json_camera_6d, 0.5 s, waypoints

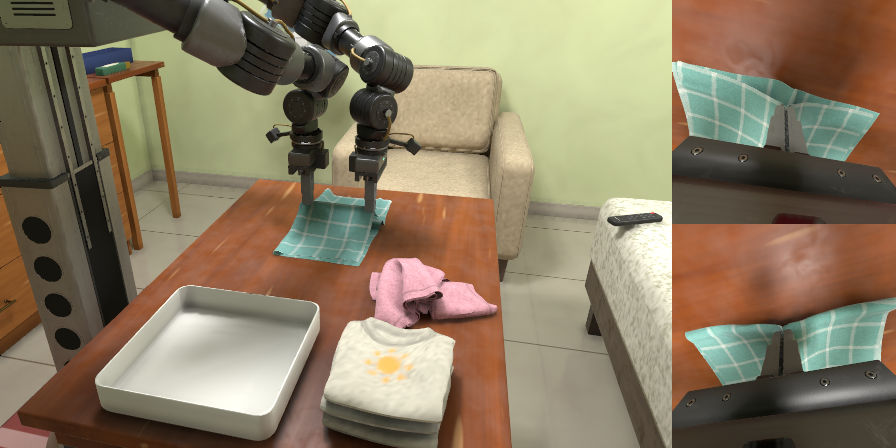R -62 -57 1154, 0 90 43, 26 -42 87, 2. L 74 -40 1121, 0 90 44, -26 42 -87, 2. Camera 510, 0 -90 -44
{"right": {"position": [-0.062, -0.057, 1.154], "rotation": [-0.965, -0.116, 0.235, 0.262, -0.417, 0.870], "gripper": 0.002}, "left": {"position": [0.074, -0.040, 1.121], "rotation": [0.966, 0.114, -0.232, -0.258, 0.422, -0.869], "gripper": 0.002}}

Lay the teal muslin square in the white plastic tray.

{"right": {"position": [-0.063, -0.056, 1.154], "rotation": [-0.965, -0.116, 0.235, 0.262, -0.418, 0.870], "gripper": 0.000}, "left": {"position": [0.068, -0.011, 1.134], "rotation": [0.965, 0.110, -0.238, -0.262, 0.422, -0.868], "gripper": 0.000}}
